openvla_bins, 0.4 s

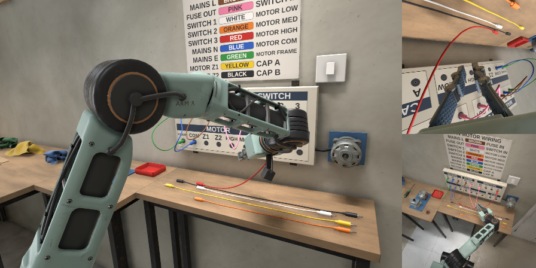R 142 68 797, -17 28 94, -97 11 -21, 18. Base. Camera 412, -6 -97 -23

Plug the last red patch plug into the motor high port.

97 170 168 124 74 114 33 128 128 128
